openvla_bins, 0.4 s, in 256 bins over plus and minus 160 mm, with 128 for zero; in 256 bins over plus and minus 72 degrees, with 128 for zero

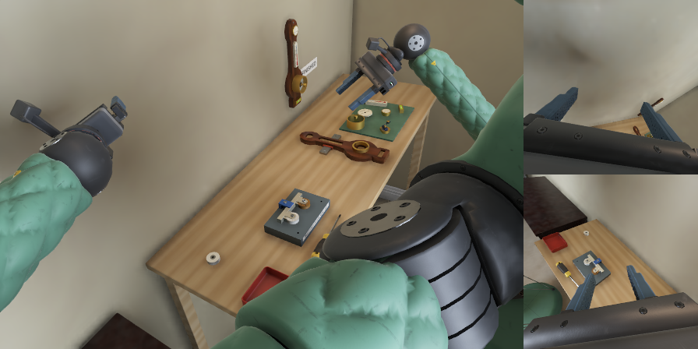R 233 -209 1050, -71 61 34, -41 -76 50, 56. L -300 -89 673, -30 -38 88, 79 -61 1, 110. Camera 848, -10 -79 -61

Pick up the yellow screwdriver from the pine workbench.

114 204 127 130 126 106 129 128 128 128 128 128 128 255
